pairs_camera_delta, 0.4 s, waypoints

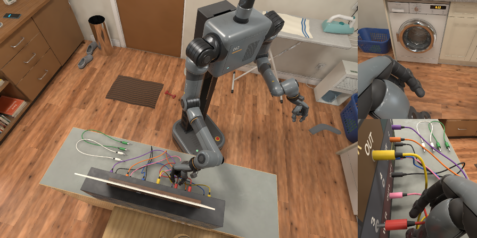R -7 308 952, -18 88 43, -80 -39 46, 6, tips 16 30 123, 25 62 125, 6 44 75, -13 40 67. L 684 2 1106, -5 91 41, -96 6 -26, 12, tips 17 -27 123, 25 -66 125, 6 -44 75, -13 -40 67. Base. Camera 1076, 5 -52 -85

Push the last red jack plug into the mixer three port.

R: position x=+0 y=+0 z=+0 rotation rx=+0.1 ry=-0.1 rz=+0.0 grip=-6 thumb thumb_x=+1 thumb_y=+4 thumb_z=+0 index index_x=+0 index_y=-6 index_z=+0 middle middle_x=+0 middle_y=+0 middle_z=+0 ring ring_x=+0 ring_y=+0 ring_z=+0 | L: position x=+0 y=+0 z=+0 thumb thumb_x=+0 thumb_y=+1 thumb_z=+0 index index_x=+0 index_y=+0 index_z=+0 middle middle_x=+0 middle_y=+0 middle_z=-1 ring ring_x=+0 ring_y=+0 ring_z=+0 | base forward=+0 left=+0 turn_left=+0.0
